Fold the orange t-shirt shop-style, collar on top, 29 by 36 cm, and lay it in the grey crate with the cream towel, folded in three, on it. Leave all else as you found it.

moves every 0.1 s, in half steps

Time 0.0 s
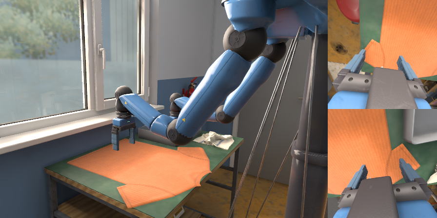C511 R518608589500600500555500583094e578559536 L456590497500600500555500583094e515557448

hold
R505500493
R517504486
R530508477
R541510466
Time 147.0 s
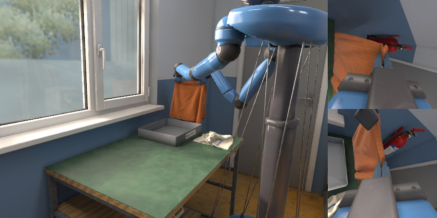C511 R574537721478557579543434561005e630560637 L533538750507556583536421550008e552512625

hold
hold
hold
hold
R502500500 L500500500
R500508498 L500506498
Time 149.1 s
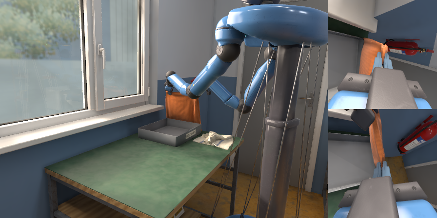C511 R553559690469567568551452571005e632564623 L513559719501566575542432560008e547539606

R469522451487500507500 L469522451494500505500
R469524451489500507500 L469526453494500503500
R471528453491500507500 L471528455494500503500
R473532454491500507500 L472530457496500502500
R474534458491500507500 L474534458496500504500
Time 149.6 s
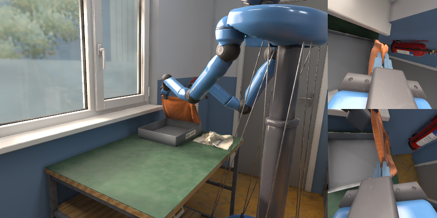C511 R545567677465571561554462575005e631565619 L504567706499570572544436563008e545546598

R474536458493498507500 L474538458494500505500
R476540460493498507500 L476540458494500503500
R476542460491500507500 L474540460496500502500
R476544462489500507500 L476544462494500505500
R476544462491500507500 L476546464494500505500
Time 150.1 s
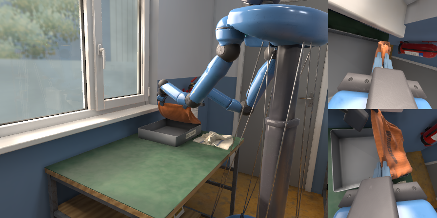C511 R538579666460573555556472578005e633566616 L497579695497573568547441565008e544551591

R478546464491500507500 L479548466494500505500
R481546466491498507500 L479546466494500505500
R481546468491498507500 L479546466
R481546466491500507500 L479546468496500502500
R479546466490500505500 L479546466494500505500
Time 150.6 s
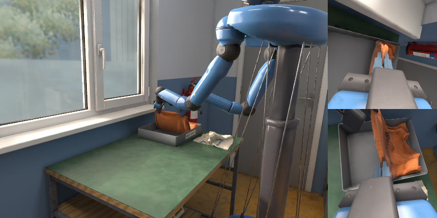C511 R532592657456575549557482580005e635566613 L491592686495576565548445568008e544554586

R479546466490500505500 L478548464494498505500
R479546466491500507500 L479548466494498505500
R481546468493498507500 L479546468
R485542473492498505500 L483542471496500502500
R488536477494498505500 L486534475496500502500
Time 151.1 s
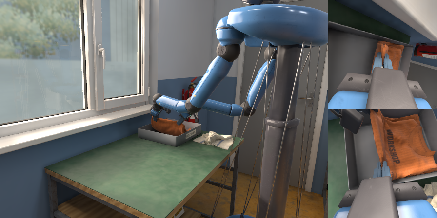C511 R527604649452576543557490581005e634566612 L486605677492578562549449570008e544556581

R490524483496500504500 L490524483496500502500
R495516488496500502500 L493516489
R497506494 L497508494498498502500
R500502498
hold
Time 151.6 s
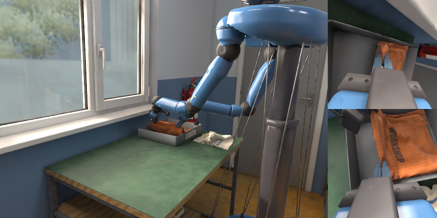C511 R526608647451576542557493582005e634566611 L484608675491579561549450571008e544557580

hold
hold
R498504496498500500500 L498504496
R497510494 L495510494498502502500
R495516490496500500500 L495518492496502502500
R493522489494500499500 L493524489494500503500
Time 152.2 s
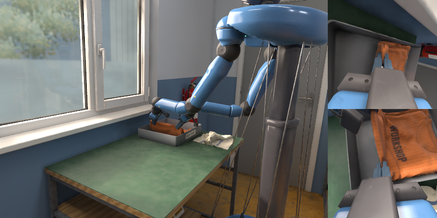C511 R525610645451577540557494582005e633566611 L484611674491580560551452572008e543557580

R491530487492500497500 L491530487494500505500
R490534485492500497500 L491534487492500505500
R490536485492500499500 L490538485492500505500
R492538485492500499500 L491536487493500507500
R493534487492500499500 L493534489493500507500
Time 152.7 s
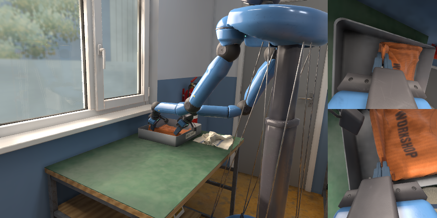C511 R522621641453581534557499582005e629564611 L481621670487583555553459574008e542556581

R495526490494500497500 L495528490492500505500
R497520494496500498500 L497520492
R499514494496500498500 L498514496496500502500
R500506496
hold
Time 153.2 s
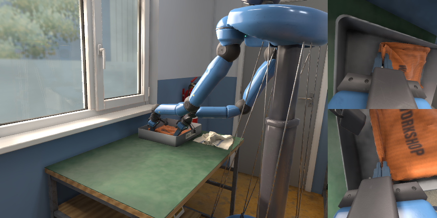C511 R521625640454583532557500582005e626563612 L480625669485584552553462576008e541555582

hold
hold
L500500498
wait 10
R500500500500500500529 L500500500500500500526
hold
hold
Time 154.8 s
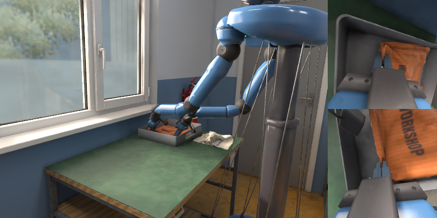C511 R521625640454583532557500582005e626563612 L480625669486584552553462576014e541555582

hold
hold
hold
hold
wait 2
R500498498498500502500 L500500498
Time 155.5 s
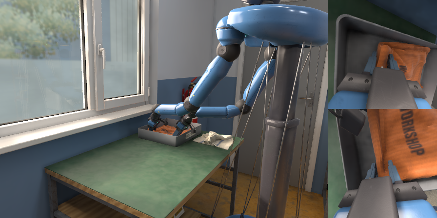C511 R521625640454583532557500582034e626563612 L480625669486584552553462576034e541555582

R498500496 L498500496498500502500
R495500494496500502500 L495500492
R493498491494500503500 L495500492496500502500
R493498491494500505500 L495500490496500502500
R495500490496500504500 L495498490496500502500
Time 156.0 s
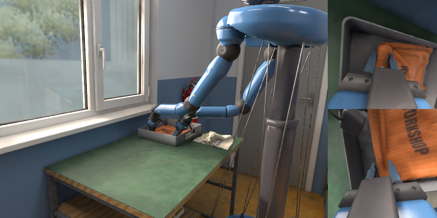C511 R520624638452583529557505582034e626563612 L479625667484585550554465576034e542555581

R497500492496500502500 L495498492496500502500
R497498492 L495498494
R495498492496500504500 L495500492496500504500
R493498491493500507500 L495498490493500507500
R490496485491500509500 L493494487489500507500
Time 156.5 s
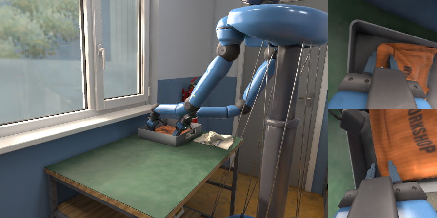C511 R518624636449582525557511581034e627564612 L477625665481587546555470578034e542556581

R488490481489500511500 L488488481487500507500
R488482479491500513500 L488478479
R490474483493502511500 L488470481498500502500
R493468487497502508500 L490464485
R495464492498500504500 L493462489
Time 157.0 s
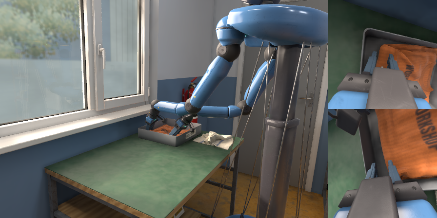C511 R515619631441578520556522580034e629565611 L474618660478588541556477579034e543557579

R498464496 L493462489
R500464500 L493462489502500498500
R502464500 L493462489504500498500
R504462500 L495462490506500497500
R506462499 L497462490506500495500
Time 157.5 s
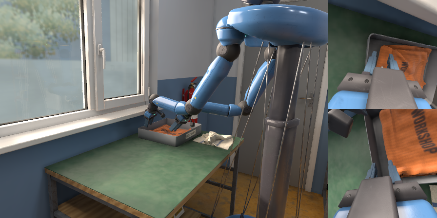C511 R516609631441578519556523580034e630565611 L473608657479587544556474579034e543558576

R506462501502500500500 L497464488507500493500
R506466503 L497466490507500493500
R506472503 L499472494508500495500
R504480504 L500480496506500497500
R504486504502500500500 L500488498504500498500
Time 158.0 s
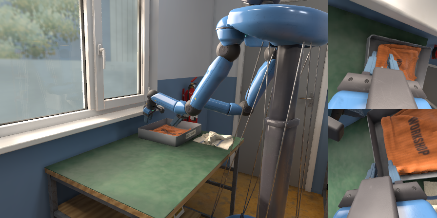C511 R517600631441578520556522580034e631565611 L472600655483585549555467577034e542559574

R502492502
L500498500
hold
hold
R500498502498502496526
R503496506495504492500
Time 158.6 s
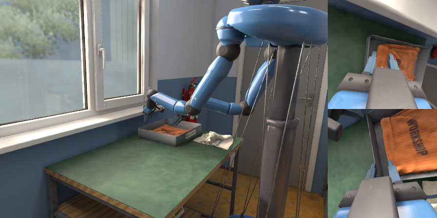C511 R517599632442579520557521580034e630565611 L472599655483585550554466577034e542559574

R503492508491508487500
R503490512488510483500
R503488514486512479500
R503488514484512475500
R504486516484514475500 L500498500
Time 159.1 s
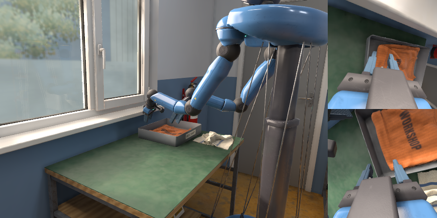C511 R518597635458589515567520571060e621560614 L472599655483585550554466577034e542559574

R506486516484514475500
R508484515484514475500
R506484516483514473500
R505484514483514473500
R505482514484514475500
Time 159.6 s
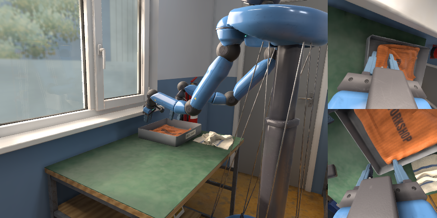C511 R520593639482598504580512558060e607550620 L472599655483585550555466577034e542559574

R505482514482514476500
R505484514484514475500
R505484512486512479500
R505484510488510483500
R503488508491508487500
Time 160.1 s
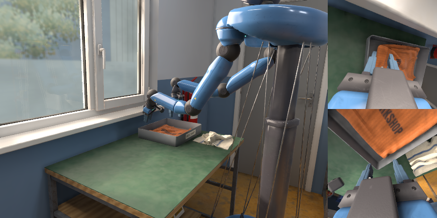C511 R521589643502600491588502547060e596538626 L472599655483585550554466577034e542559574

R503492506493504491500
R502496502495502494500
hold
hold
R502500504502498502460 L507498507500500500466
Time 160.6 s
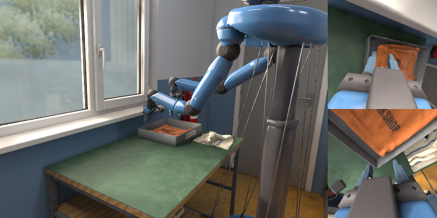C511 R521588644507599487589500545060e594534628 L472599655483585550554466577034e542559574

R509504511502494504460 L512498517
R516506519503490508460 L519496530502498498500
R521508526503488510460 L526494542
R525510532505484510460 L535494551502498500500
R528514536505482510471 L538496557502496500500
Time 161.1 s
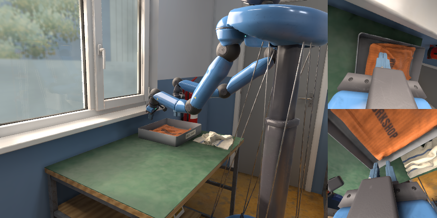C511 R526589649501600491584504554014e600541629 L478598664484585551553464577000e543558578

R530516537505482512500 L538498561502496498500
R530516537505482512500 L538498561
R532518537505480512500 L540498558502498498500
R532518539505480512500 L538498561
R530518539505482514500 L540502560504500500500
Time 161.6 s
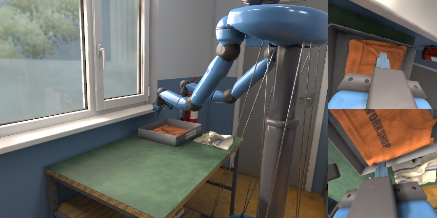C511 R534594660491599495572510569000e611551631 L489598681484584551550463578000e546554587

R530518539504484516500 L538502561504500500500
R532522539502484516500 L538506559502500498500
R532522539499484514500 L538506559502500498500
R528520536499484512500 L535508553
R523518530501488512500 L528508543502500500500
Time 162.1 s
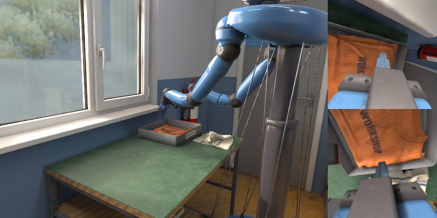C511 R542600671478597493558518579000e622557633 L499600697485584553550460577000e547548597

R518514522501492510500 L519506532
R511510513501494506500 L514502521502500500500
R507504505 L509500509
L502500502
R500500500
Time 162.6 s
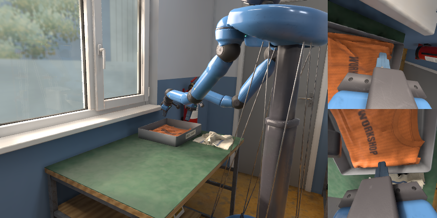C511 R545602674474596493554521582000e626559634 L502601702485583554550460577000e548546600

hold
L500500500
R500508500e500510500 L500510500e500510500
R500524500e500526500 L500524500e500526500
R500540500e500538500 L500540498e500540498
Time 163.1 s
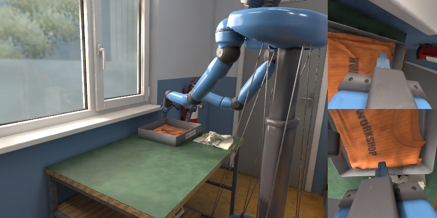C511 R545606674474596493554521582000e626561634 L502605702485583554550459577000e548548600

R500548500e502542500 L500548500e500542500
R500552500e502542500 L500550500e500540500
R500544500e502540500 L500542500e500540500
R502532498e500540500 L502532500e500540500
R502516498e498532500 L502518500e500534498
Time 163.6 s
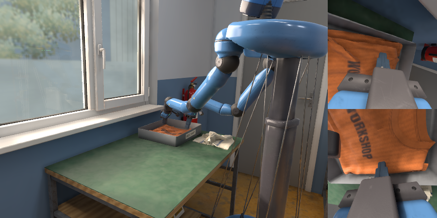C511 R545618674474596493554521582000e626573634 L502617702485583554550459577000e548559600

hold
hold
hold
hold
R500502500
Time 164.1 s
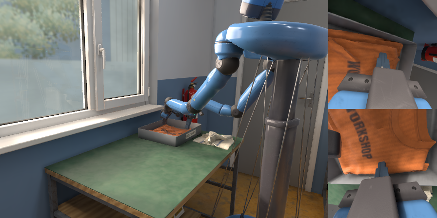C511 R545618674474596493554521582000e626575634 L502617702485583554550459577000e548561600

R500508500 L500506500
R500514500 L498514500
R500524500500498500500 L498524500
R502534500 L498534500
R502538500 L498538500
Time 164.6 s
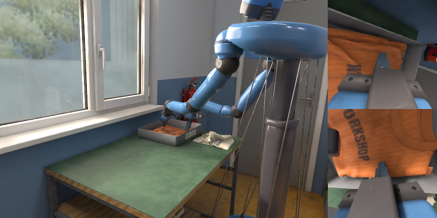C511 R546625674474596492553521582000e626575633 L502623703485583554550459577000e547560601

R500536500 L498534500
R500526500 L500526500
R500516500 L500518500
R500510500
hold
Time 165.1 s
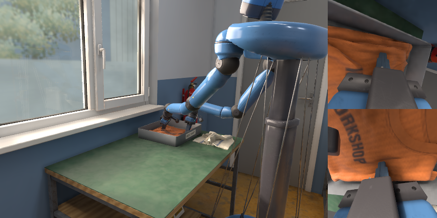C511 R545630674474596493553521582000e626575633 L502628703485583554550459577000e546558603

hold
hold
L500502500
hold
L500504500
hold
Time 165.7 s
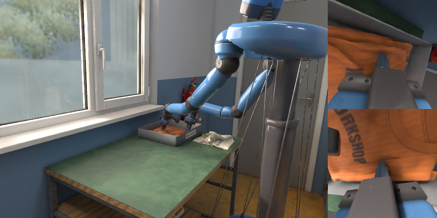C511 R545630674474596493553521582000e626575633 L502629703485583554550459577000e546558603

hold
L502502500
R496502502 L504502498
R492502505 L508502495
R490504505 L509502493
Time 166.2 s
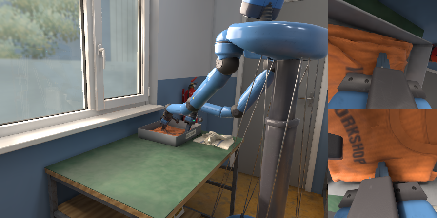C511 R545630675474596493553521582000e626574634 L502629702485583554550459577000e547559602

R490504505 L510502495
R491502507 L510502495
R492502505 L508502495
R494502505 L506502497
R496504502
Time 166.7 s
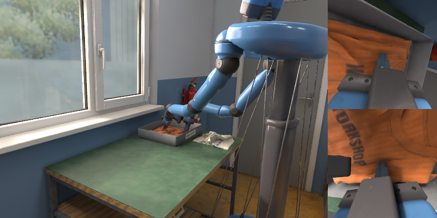C511 R543630676474596493553521582000e624573635 L505629701485583554550459577000e549562600

hold
hold
hold
hold
R500496500 L498492500
R500486500 L498482498
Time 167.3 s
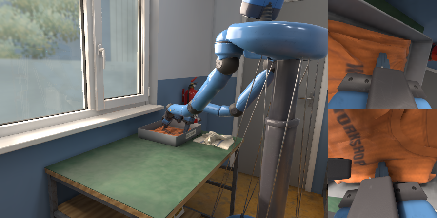C511 R542629676474596493553521582000e624573635 L505628701485583554550459577000e549562599

R500476500 L498472500
R500466498 L498462502
R504462496 L494460505
R508464495 L488464505
R510474495498500498500 L487472507
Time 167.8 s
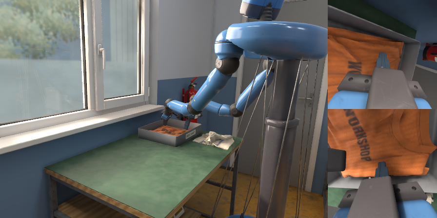C511 R543620675474596493553521582000e624573635 L503618701485583554550459577000e549563599

R508482495 L489482509
hold
hold
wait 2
L500498500
L500498500
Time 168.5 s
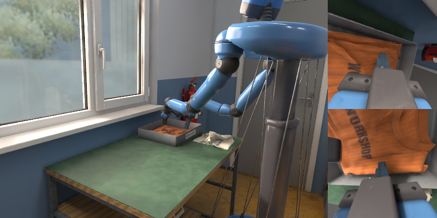C511 R544619675475596492553521582000e624573635 L502617702485583554550459577000e548561600

L500496500
hold
hold
hold
R509490507504500500500 L505492508502502500500
R516482517508500497500 L508482519502506500500
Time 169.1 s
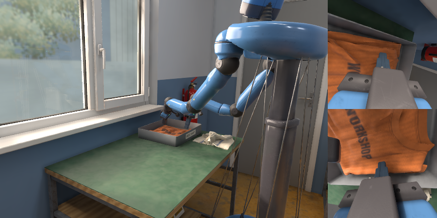C511 R545618676475597493553520582000e625574635 L502616703485583554550459576000e548561600

R527472530511502493500 L515470533502508500500
R536464539515502490500 L520462542504510500500
R538460541517500492500 L521458546504512502500
R536462539515498492500 L520458544504510502500
R529470531511500493500 L517466534504508500500
